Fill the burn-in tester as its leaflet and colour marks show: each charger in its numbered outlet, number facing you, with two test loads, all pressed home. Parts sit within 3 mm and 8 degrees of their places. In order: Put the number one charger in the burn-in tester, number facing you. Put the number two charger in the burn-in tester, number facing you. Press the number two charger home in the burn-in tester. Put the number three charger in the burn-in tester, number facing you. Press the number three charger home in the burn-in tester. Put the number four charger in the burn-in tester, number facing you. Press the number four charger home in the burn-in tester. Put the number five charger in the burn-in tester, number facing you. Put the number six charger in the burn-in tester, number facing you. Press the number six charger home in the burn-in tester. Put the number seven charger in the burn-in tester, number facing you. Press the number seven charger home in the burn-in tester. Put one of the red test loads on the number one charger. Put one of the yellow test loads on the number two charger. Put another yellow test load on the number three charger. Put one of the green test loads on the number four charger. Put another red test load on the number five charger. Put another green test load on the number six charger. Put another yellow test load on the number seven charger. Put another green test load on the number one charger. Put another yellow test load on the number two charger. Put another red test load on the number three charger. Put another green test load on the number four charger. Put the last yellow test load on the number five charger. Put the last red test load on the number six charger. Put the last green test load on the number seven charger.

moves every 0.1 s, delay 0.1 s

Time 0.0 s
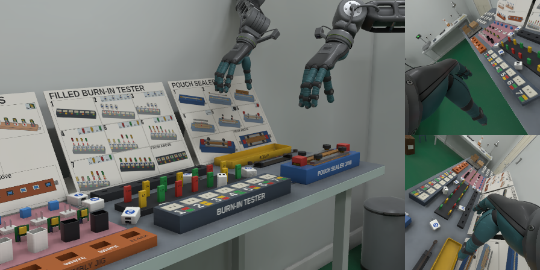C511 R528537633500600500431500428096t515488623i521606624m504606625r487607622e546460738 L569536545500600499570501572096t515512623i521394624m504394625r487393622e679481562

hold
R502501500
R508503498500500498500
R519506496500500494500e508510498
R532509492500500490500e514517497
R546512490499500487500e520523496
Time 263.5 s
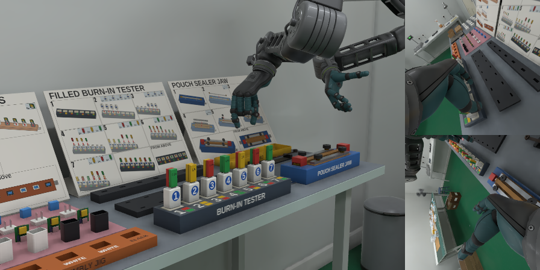C511 R614536619559498419441568456096t515488623i521606624m504606625r487607622e684487674 L529555585500600502570499572032t515486624i514421625m507456574r490460566e560497513

hold
hold
hold
hold
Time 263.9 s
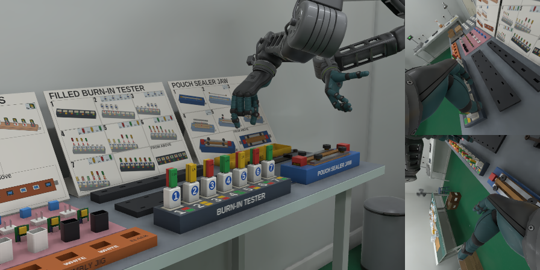C511 R614536619559498419441568456096t515488623i521606624m504606625r487607622e684487674 L529555584500600502570499572032t515486624i514421625m507456574r490460566e560496513

hold
hold
hold
hold
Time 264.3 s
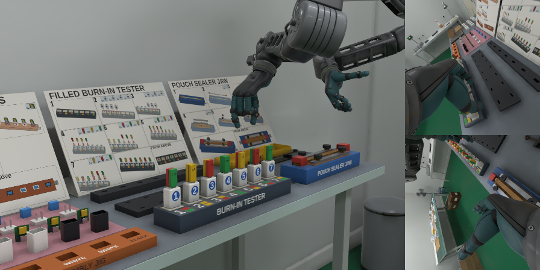C511 R614536619559498419441568456096t515488623i521606624m504606625r487607622e684487674 L529555584500600502570499572032t515486624i514421625m507456574r490460566e560496513

done
